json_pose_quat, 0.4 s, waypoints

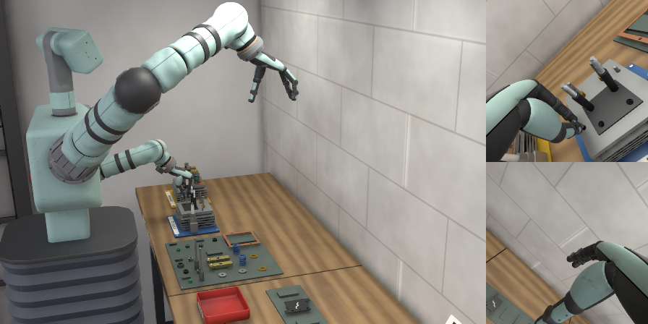R 484 -283 1464, 0 0 -100, 100 0 0, 81, tips 13 -10 103, 18 89 104, 3 90 105. L 361 416 978, 3 -7 -100, -100 -7 -2, 0, tips 13 -30 105, 14 -44 106, 6 -37 57. Base. Camera 85 -1639 1756, 22 93 -30, 97 -24 -3
{"right": {"position": [0.484, -0.283, 1.464], "rotation": [0.000, -0.707, -0.707, 0.000], "gripper": 0.081, "thumb": [0.013, -0.010, 0.103], "index": [0.018, 0.089, 0.104], "middle": [0.003, 0.090, 0.105]}, "left": {"position": [0.361, 0.416, 0.978], "rotation": [0.015, 0.732, -0.681, 0.032], "gripper": 0.000, "thumb": [0.013, -0.030, 0.105], "index": [0.014, -0.044, 0.106], "middle": [0.006, -0.037, 0.057]}, "base": [0.000, 0.000, 0.000]}

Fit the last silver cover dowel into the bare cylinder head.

{"right": {"rotation": [0.000, -0.707, -0.707, -0.001]}, "left": {"position": [0.360, 0.417, 0.974], "rotation": [0.007, 0.735, -0.678, 0.034], "thumb": [0.014, -0.037, 0.103], "index": [0.015, -0.039, 0.104], "middle": [0.006, -0.037, 0.056]}}
